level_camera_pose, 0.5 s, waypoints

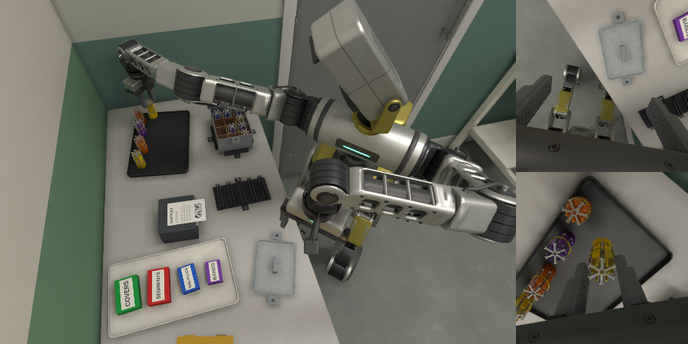R -393 804 886, 0 100 0, 51 0 86, 31. L 120 634 285, 0 100 0, -87 0 50, 110. Base. Camera 934, 1 81 58, 100 -1 0
R402701471500600500551500586031 L530659321500600500413500550110 B500500500

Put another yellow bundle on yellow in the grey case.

R428692469500600500551500586027
